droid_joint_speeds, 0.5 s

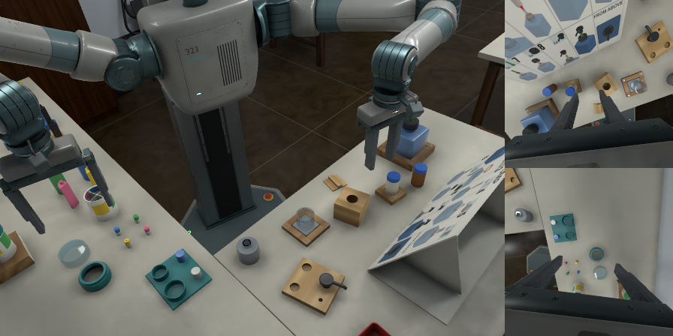R joints -8 125 7 120 120 -72 30, 438 -454 258, 0 0 -100, 0 -100 0, 128. L joints 96 44 -87 108 -84 95 -114, 574 222 175, -1 0 -100, 2 -100 0, 50. Torso joints 652. Base. Camera 1116 -310 833, -70 26 -67, 44 89 -11

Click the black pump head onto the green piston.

[0.00, 0.00, 0.00, 0.00, 0.00, 0.00, 0.00, 0.00, -0.07, -0.52, -0.02, -0.53, -0.09, -0.04, 0.09, 0.61, 0.000, 0.000, 0.000, 0.000]
